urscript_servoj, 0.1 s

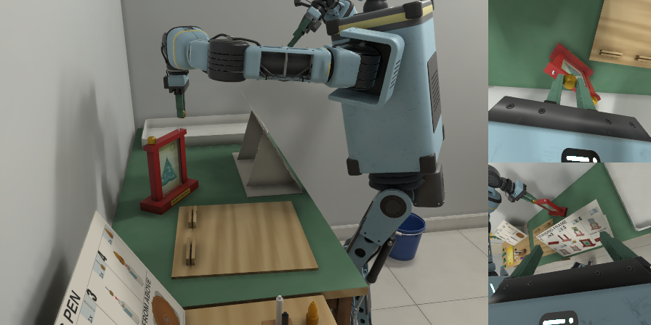R joints 75 64 -25 131 -77 81 43, 375 -210 466, 39 63 -68, 48 -76 -43, 110. L joints 110 43 -95 79 95 -91 64, 550 297 289, 0 0 -100, -45 89 0, 25. Torso joints 496. Base. Camera -233 1371 652, 43 -82 -38, -89 -46 -1
servoj([1.3145, 1.1185, -0.4293, 2.2816, -1.3394, 1.4094, 0.7431]) # right
rq_move(0) # right
servoj([1.9175, 0.7468, -1.6529, 1.3862, 1.6625, -1.5921, 1.1083]) # left
rq_move(198) # left
set_torso([0.496])
set_base([0.000, 0.000, 0.0000])

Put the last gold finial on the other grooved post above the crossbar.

servoj([1.3175, 1.1177, -0.4283, 2.2826, -1.3382, 1.4101, 0.7452]) # right
servoj([1.9129, 0.6384, -1.6524, 1.2400, 1.6637, -1.5899, 1.2149]) # left
rq_move(255) # left
